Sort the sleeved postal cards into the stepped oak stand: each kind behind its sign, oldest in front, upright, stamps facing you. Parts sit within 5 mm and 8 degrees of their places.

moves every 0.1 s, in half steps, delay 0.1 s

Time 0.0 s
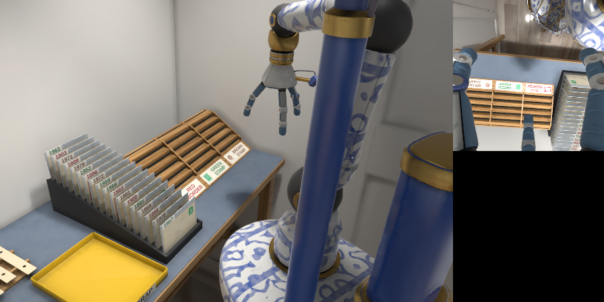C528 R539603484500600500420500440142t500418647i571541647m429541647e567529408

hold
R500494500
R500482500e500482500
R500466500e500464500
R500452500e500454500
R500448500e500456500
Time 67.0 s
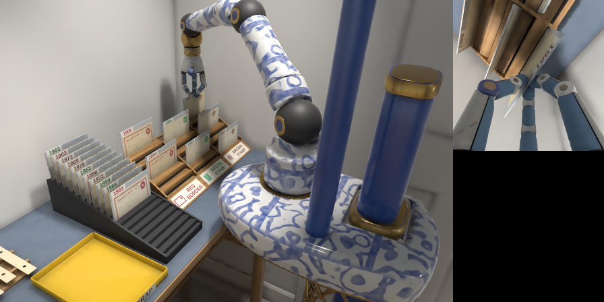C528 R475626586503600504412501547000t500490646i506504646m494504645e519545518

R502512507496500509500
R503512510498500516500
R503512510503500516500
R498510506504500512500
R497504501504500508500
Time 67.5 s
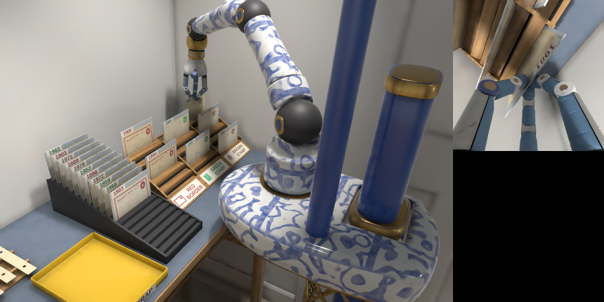C528 R475629587494600503412493547000t500490646i506504646m494504645e523545520

hold
hold
hold
R497500501t500507496i492494495m508495495
Rt500501498i499498498m501499498
R497498501t500495500i506503500m494503500
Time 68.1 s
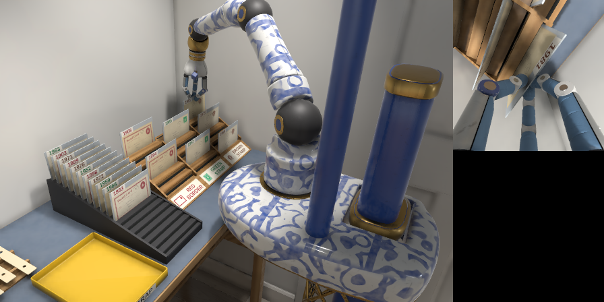C528 R475630588491600504413490547000t500490646i506504646m494504646e524544520

R497494501t500493501i509504501m492504501
R498480499t500493501i509504501
R500464496i506503501
R495446479t500499500i502501500
R489438455
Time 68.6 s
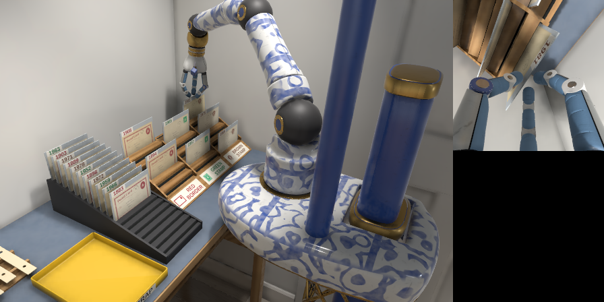C528 R474624587491600504413490548018t500482647i515509647m486508646e524543519

R480450422
R473468400499500497500e509442441
R471482389
R472494387
R470502386496500499500
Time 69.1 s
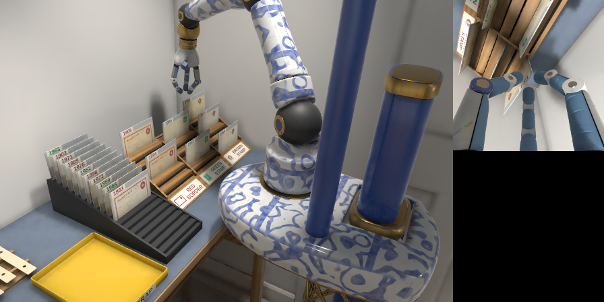C528 R468615564492600505413491548018t500483647i515509646m486508646e526529506

R470506386
R471508389
R472508387499500497500
R470510386
R469512388
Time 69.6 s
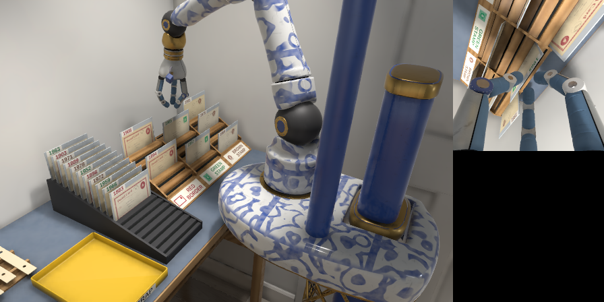C528 R461617534494600504412492548018t500483647i515509646m486508646e525520490

R469512388496500499500
R470512386
R470514386
R471516389
R471518391498500499500
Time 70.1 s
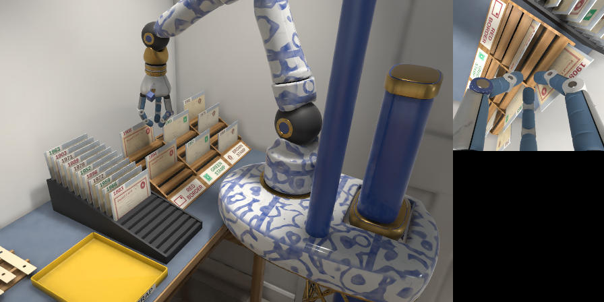C528 R453620505494600503412494548018t500483647i515509646m486508646e523517479

R471520389
R471524389498500499500
R472530391
R472540398498500499500
R474548405
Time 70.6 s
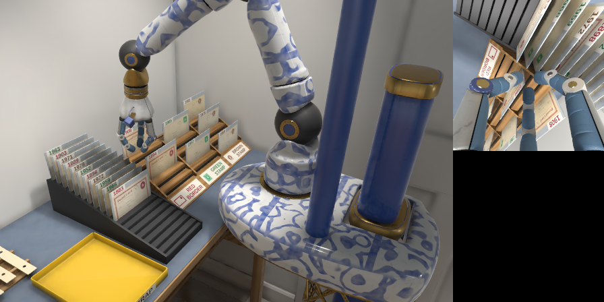C528 R446627476495600503413495548018t500483647i515509646m486508646e517518472

R480552428498498499500
R489550455e461522502
R494532481498500499500
R500512496
hold
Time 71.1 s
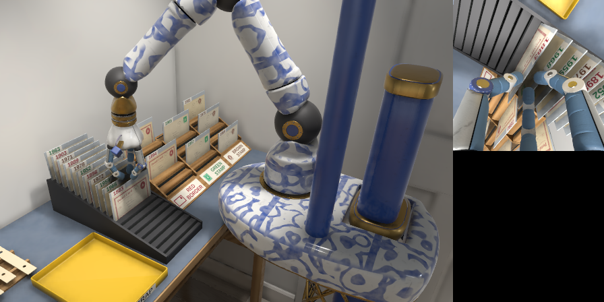C528 R442638462497600502412496548018t500483647i515509646m486508646e506523471

hold
hold
hold
R500512500
R501526498t500502500i498499500m501499500
R503528497t500504498i496498498m504498498
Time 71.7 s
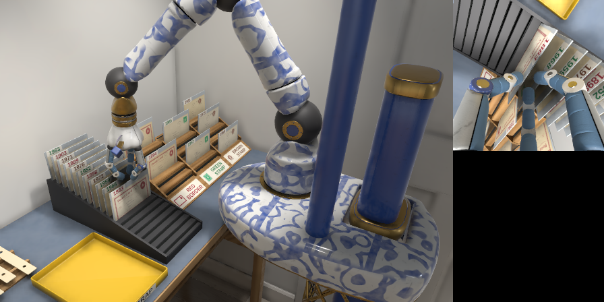C528 R443639462497600501412496548018t500483647i515509646m486508646e506523471

R508522496t500502500i499499500m502499500
R508516496t500504500i497498500m504498500
R508512496i498499501
R505508498t500504500i497498500m503498500
Rt500504500i496498500m504498500
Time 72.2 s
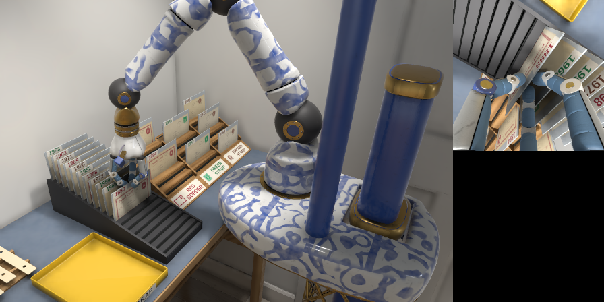C528 R444645461497600501412496548010t500488646i512507646m489506646e503525471

R503498499t500504500i496498500m504498500
R502496501t500499500i496498500m499500500
R500492500i495497500
R500484500t500502499i499499499m501498499
R502470501t500507497i497497497m506496497
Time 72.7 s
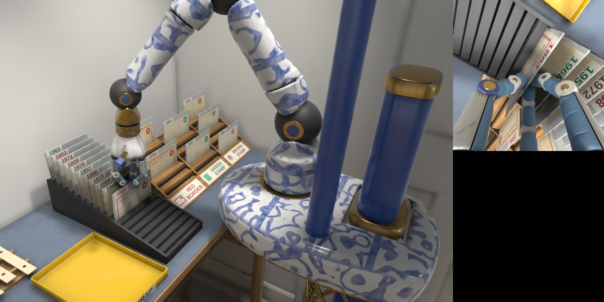C528 R445644461497600501412496548005t500488647i507505647m491506646e504524471

R504456501t500510496i494495495m511494495
R512440513t500511495i491493494m511493494
R524432528501500498500
R540442553501500496500m508493495
R552458571501500496500t500509496
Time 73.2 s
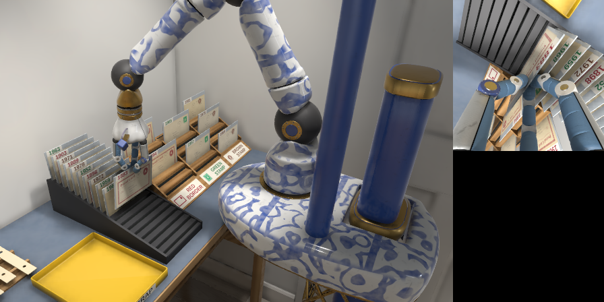C528 R447632464497600502412496548000t500491646i507504646m494505646e513519470

R559480582502500494500
R561498583
R558516584502500494500
R557528581
R552542573502502494500
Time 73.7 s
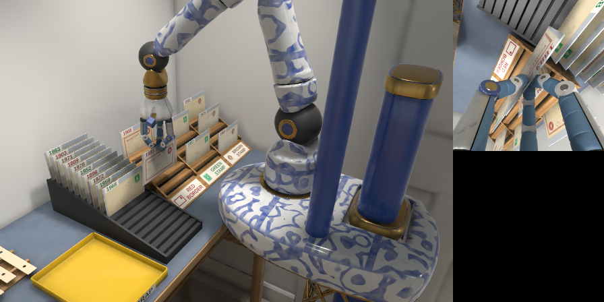C528 R462628484500600503412498548000t500491647i507504646m494504646e525514471

R544550559m508492494
R528550538501500496500
R514542520
R504524508i490494494m509494494
R502508501
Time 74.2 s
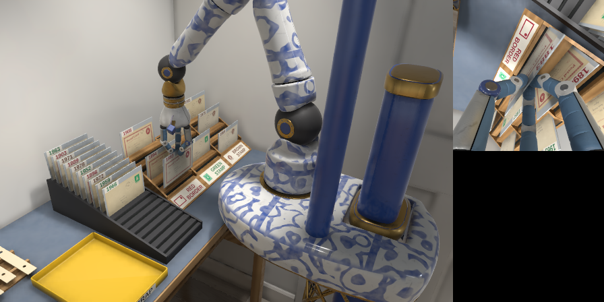C528 R471640498503600503412501548000t500491647i506504646m494504646e522517478

R501500498
hold
hold
hold
R501502498503500497500
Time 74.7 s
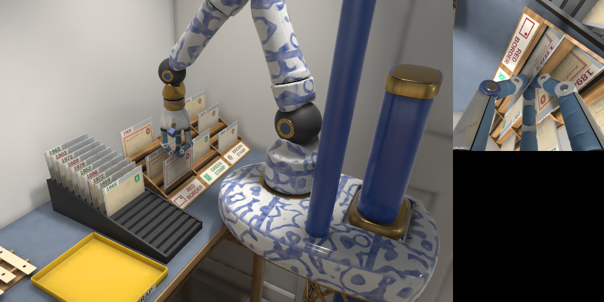C528 R471641498503600504412501548000t500491647i506505646m494505646e521517479

R501506498507500494500
R501512498
R501516498
R499514497
R497510497
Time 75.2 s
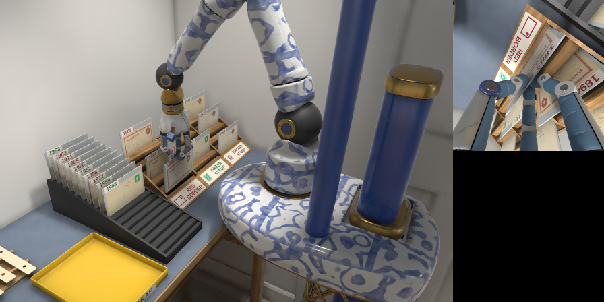C528 R471643497506600507412502548000t500491647i506505646m494505646e519518478

R496510500
R496512505497500503500
R498514510496500509500
R502514511500500517500
R502518507504500518500
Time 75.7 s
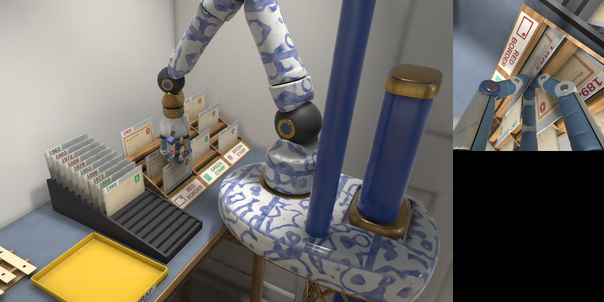C528 R470647498501600505412499548000t500491647i506505646m494505646e517520481

R499522502508500518500
R499522502510500519500
R500518500510500519500
hold
hold
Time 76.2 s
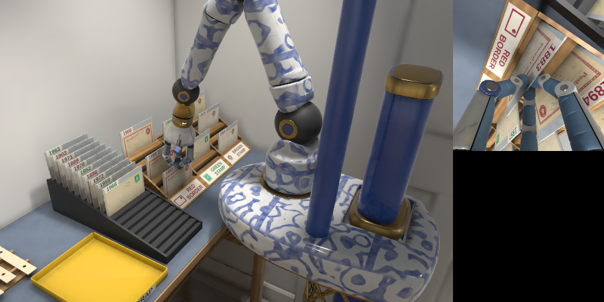C528 R470652499485598512414481547000t500492646i506505646m494505646e517519478

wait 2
R497502501i491493494
R496500500t500504497i495496496m505495496
R495498502t500497499i503500499m497500499
R497496503t500492500i508503501m492503501
R497482501t500493500i508504501m492504501
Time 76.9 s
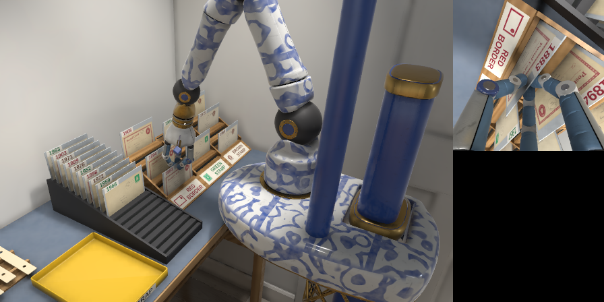C528 R470652499485598512414481547004t500488646i507505645m493505645e517519478

R499466497t500494500
R492446488498500499500t500498500
R479430477497500497500
R462428460496500494500
R446436444494498493500
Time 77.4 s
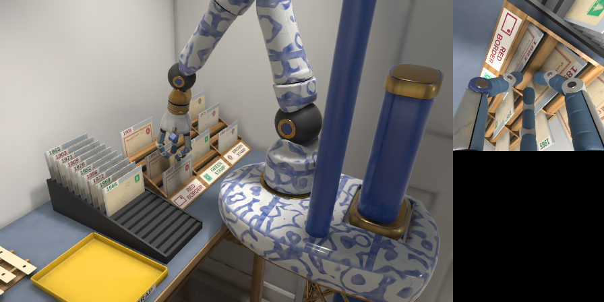C528 R467639496486598511414482548018t500482646i514509647m485509647e524515474

R437448434494498493500
R432458430494500493500
R429474426493500495500e462514505
R426488425493500495500
R427510428493500495500
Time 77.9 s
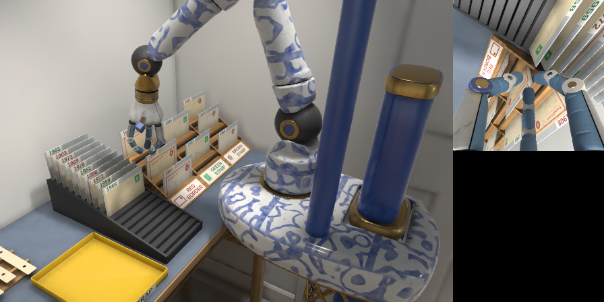C528 R450628478492599506413490548018t500482646i515509647m485509647e521516471

R434528432493500495500
R454542453495498496500
R474546473496498499500
R489530489498500499500
R497510497
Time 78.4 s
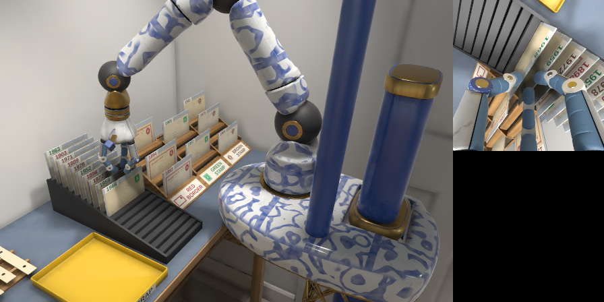C528 R437636465496600502412496548018t500482646i515509647m485509647e505524472

R502500501
hold
R500502500
R500514500
R503524499t500502500i499499500m501499500
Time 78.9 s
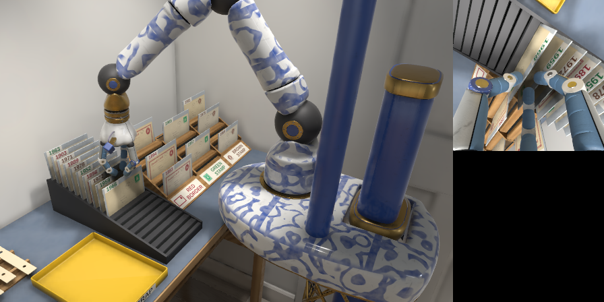C528 R437637465496600502412496548018t500482646i515509647m485509647e504524472

R507526498t500502499i496498498m504498498
R510522497t500501500i498499500m502499500
R508516496t500504500i496498500m504498500
R506512496t500503501
R505508498t500504500i496498500m503498500
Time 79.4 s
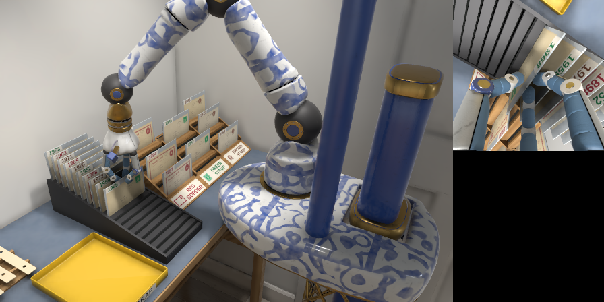C528 R439643464496600502412496548012t500486646i512507646m488507646e502526472

R503502497t500504500i496497500m504497500
R503498499t500505500i496497500
R500494500i496497500m504497500
R500490500t500499500i495497500m500499500
R500484500t500503497i496497497m504497497
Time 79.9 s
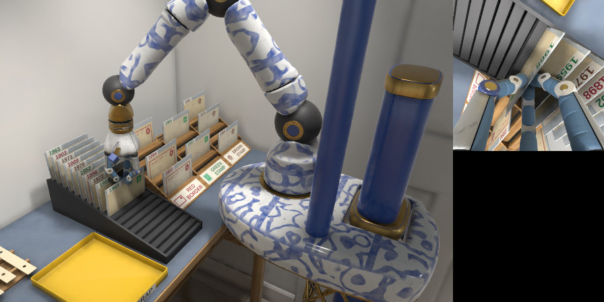C528 R440643464496600502412496548003t500489648i508505647m492505647e502526472

R502470501t500508496i493495495m508495495
R502452501t500511495i491494493m512494493
R505428504m511494494
R507408509
R512400524501500498500m510494494
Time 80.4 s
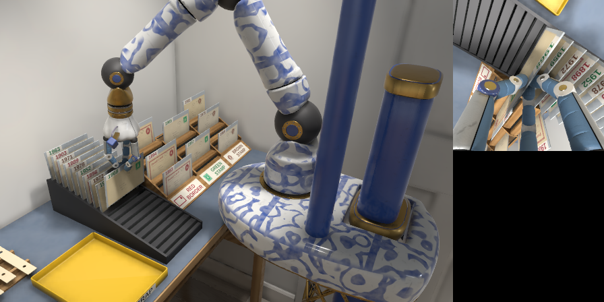C528 R440631464496600502412495548000t500491646i506504646m494504646e508522471

R517402540
R524414562500500496500
R529428577i490494494
R530444590
R533456596501500496500
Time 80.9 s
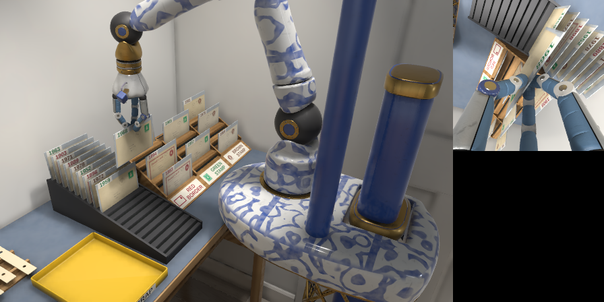C528 R446608479497600502412497548000t500491646i506504646m494504646e522515470

R533466600
R532472602
R532476604501502498500
R532480604501502496500
R531484606
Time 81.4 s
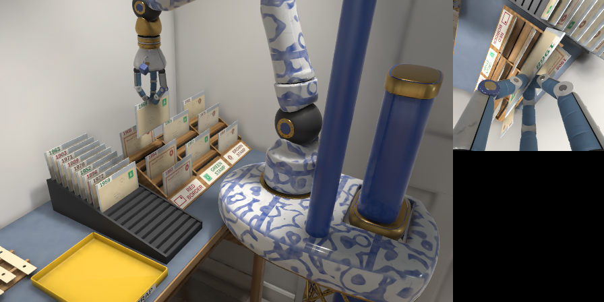C528 R454600505499600502412498548000t500491646i506504646m494504646e527514473

R529488605503500497500
R526492606e496516545
R522498607
R517506609501500498500
R506516605
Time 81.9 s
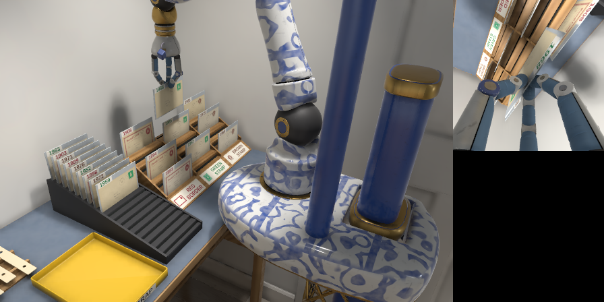C528 R461598533501600503412499548000t500491646i506504646m494504646e526518484

R490540588
R480562565503500499500
R475580538503500497500
R478588518
R485576505
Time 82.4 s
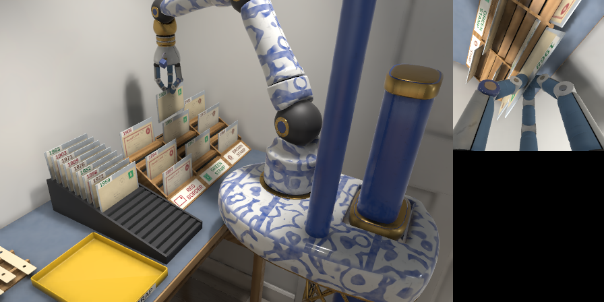C528 R457612551503600503412501548000t500491646i506504646m494504646e518528498

R494554500
R499528497
R499508497
hold
hold
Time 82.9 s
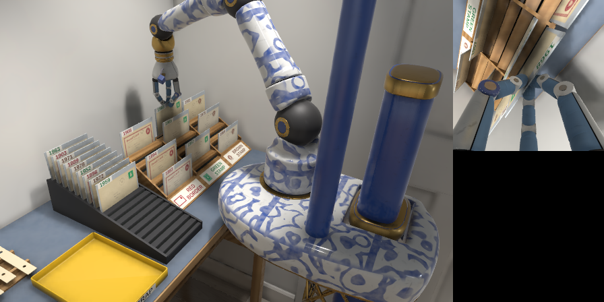C528 R456622551503600504412501548000t500491646i506504646m494504646e514531501

R500504500501500503500
R502508501500500504500
R503512499
R501514498
R499514497
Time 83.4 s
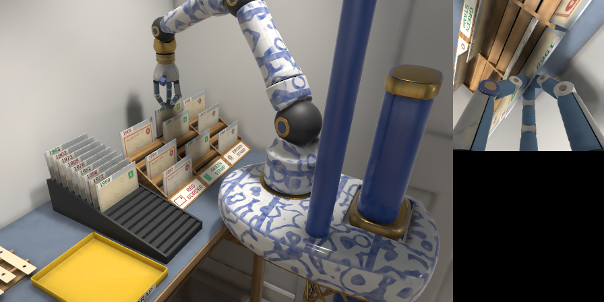C528 R456624551501600504412499548000t500491646i506504646m494504646e515531501

R497510497
R499510497499500502500
R499512502499500504500
R502512507495500507500
R503512510496500511500
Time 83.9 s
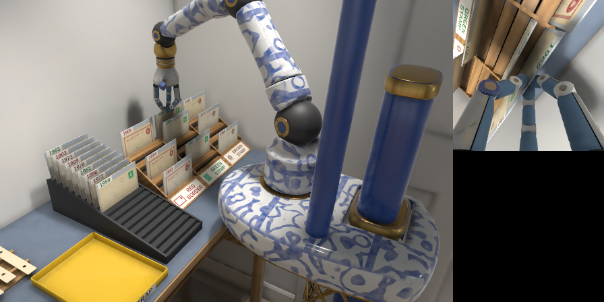C528 R456627551499600503412498548000t500491646i506504646m494504646e515532502

R501512509500500513500
R499510504504500512500
hold
hold
hold
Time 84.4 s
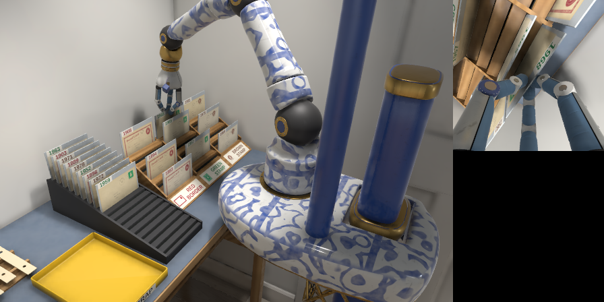C528 R456630552491600503413490548000t500491646i506504646m494504646e518531503

R497500501t500508496
R497500503t500504497i495496495m505496496
R497498503t500498499i503501499m497501499
R497494501t500493500i508504500m492504500
R500480500t500493501i508504501m492504501
R500464496t500494501i507503501m493503501
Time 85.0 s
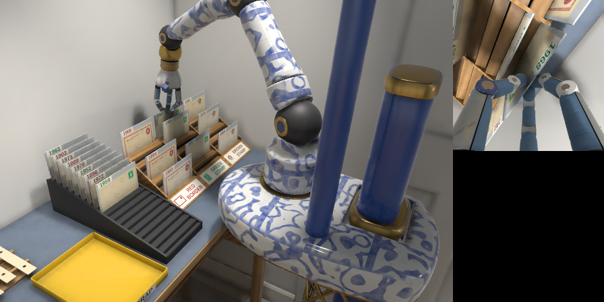C528 R455629553491600503413490548006t500488646i508506646m491506645e517531503

R495444479t500498501m497501501
R489434455
R481442426
R475458407499500497500
R470476397
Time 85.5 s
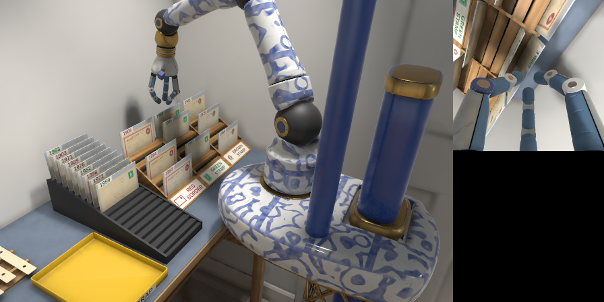C528 R453616544491599504413490548018t500483647i515509647m485508647e520525496

R469490390499500497500
R471500391
R469506390499500497500
R471512391
R471518391
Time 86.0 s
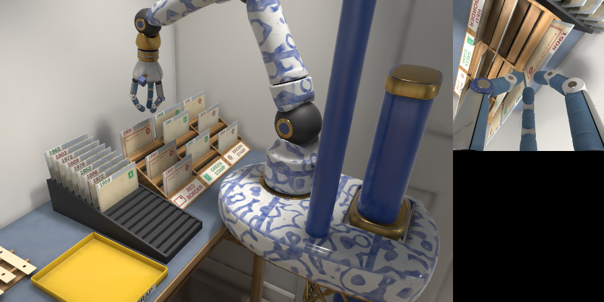C528 R445613516493600504413492548018t500483647i515509647m485508647e519520483

R470522393498498499500
R470526393
R471532395496500499500e471508485
R472538398e466512487
R472548404499500497500
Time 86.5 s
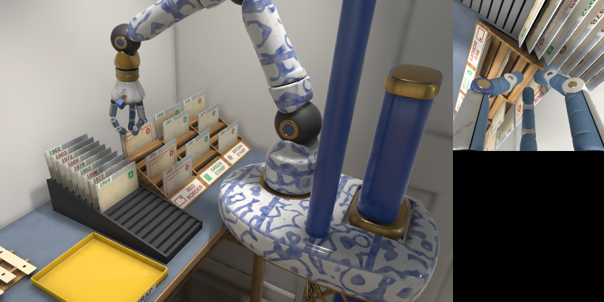C528 R438620487494600503412494548018t500483647i515509647m485508647e513520476

R475558412
R483562438
R490554464
R495534485
hold
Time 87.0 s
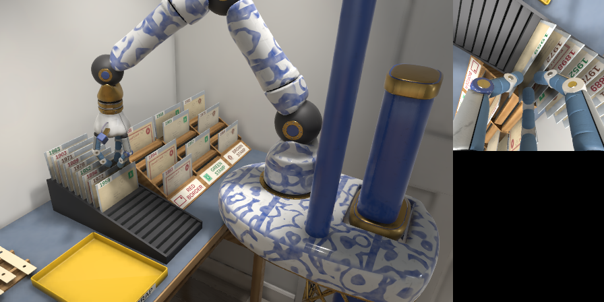C528 R433634468496600503412495548018t500483647i515509647m485508647e503525472

R502500501
hold
R500502500
R500512500
R502524501t500502499i498499500m502499500
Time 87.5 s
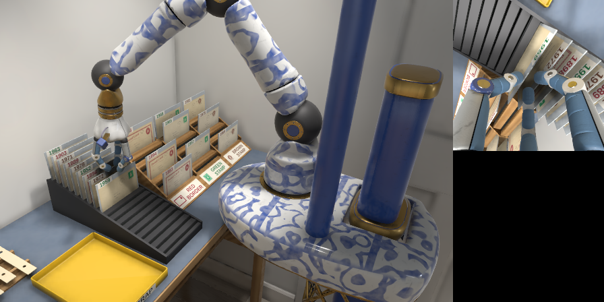C528 R432636468495600502412495548018t500483647i515509647m485508647e502526472

R504526500t500505498i496498498m505497498
R508522496t500503500i498499500m502499500
R508516495t500504500i496498500m504498500
R506512496t500503501m503498501
R503508497t500505500i496498500m504498500
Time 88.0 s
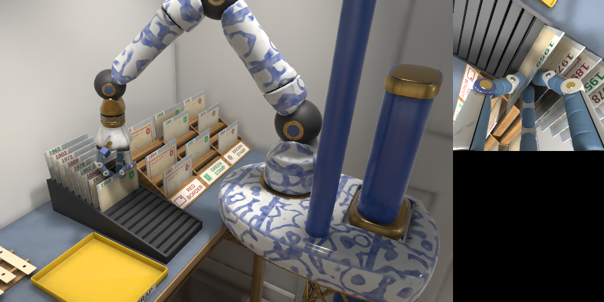C528 R434641467495600502412495548011t500487647i512507646m488507646e500527472

R503502499t500505500i496498500m505497500
R503498499t500501500m501500500
R503496499i496497500
R500492500t500499499i495496500
R500484500t500503499i499498499m503498499
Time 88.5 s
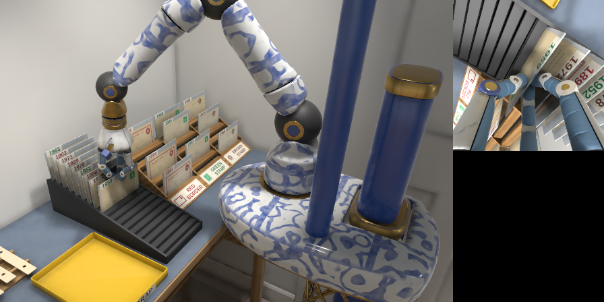C528 R434642467495600502412495548005t500489647i508505647m491506647e500527472

R502468501t500507497i496497496m507495496
R504450501t500511495i493495494m511493494
R505424504499500497500t500511495i490493493m511493493
R509404510t500510495
R520398527m509493494
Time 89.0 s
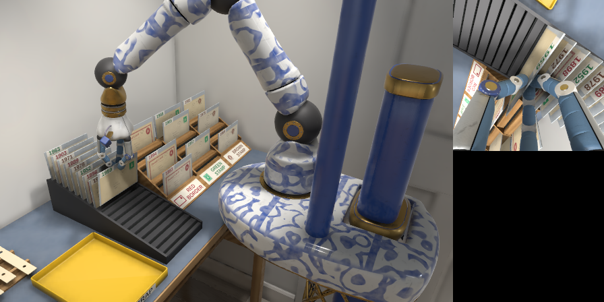C528 R435631467496600502412495548000t500491647i507505646m494505646e505523471

R530402545501500498500
R539420566501500496500
R546440581
R551458592501500496500
R554470595
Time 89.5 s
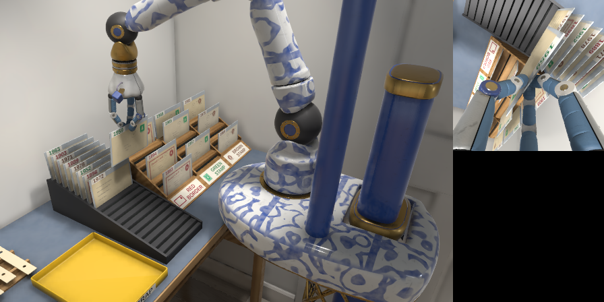C528 R443609480497600502412496548000t500491647i506505646m494505646e520516470

R557480598501500496500
R557486598501500496500
R557492598
R555496598501500496500i491493494m508492494
R556500600
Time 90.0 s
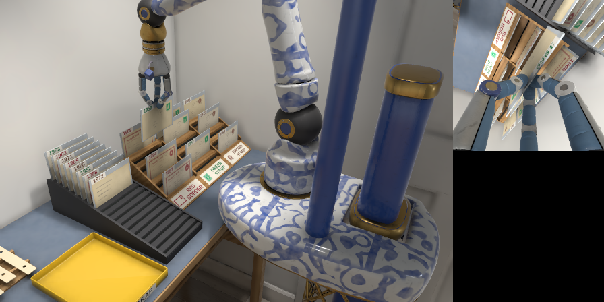C528 R457604506499600503412498548000t500491647i506505646m494505646e528514473

R556504600
R555512598501500496500
R553524592
R543550578
R535574556503502499500e491518546
